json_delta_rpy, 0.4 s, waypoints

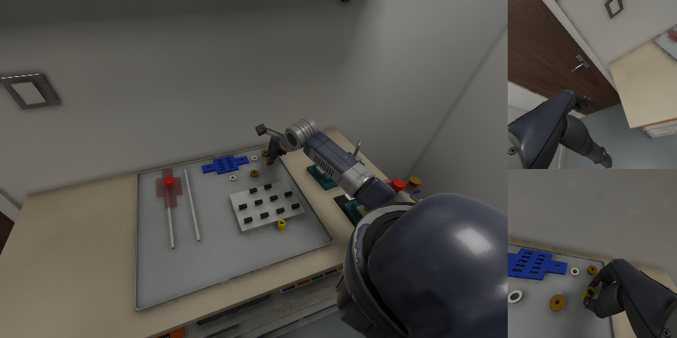R 578 -441 54, 16 23 -96, 82 -57 0, 5, tips 15 33 124, 16 62 125, 7 44 67, -9 40 59, -21 39 53. L 368 451 346, 0 0 -100, -100 0 0, 96, tips 15 12 123, 21 -106 124, 4 -106 125, -13 -107 122, -28 -104 102. Base. Head -34 44. Camera 101 -46 605, 59 -41 -70, -57 -83 0

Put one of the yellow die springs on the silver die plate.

{"right": {"position": {"x": -6.6, "y": -12.3, "z": 28.5}, "grip": 0.00, "thumb": {"thumb_x": 1.9, "thumb_y": 12.3, "thumb_z": -3.6}, "index": {"index_x": 1.5, "index_y": -10.8, "index_z": -3.5}, "middle": {"middle_x": 0.0, "middle_y": 0.0, "middle_z": -3.0}, "ring": {"ring_x": -1.0, "ring_y": 1.5, "ring_z": -1.9}, "little": {"little_x": 0.4, "little_y": 0.8, "little_z": -0.8}}, "left": {"position": {"x": -0.2, "y": -0.1, "z": -0.1}, "rotation": {"roll": 0.0, "pitch": -0.1, "yaw": 0.0}}, "base": {"forward": -0.1, "left": -0.1, "turn_left": 0.0}}
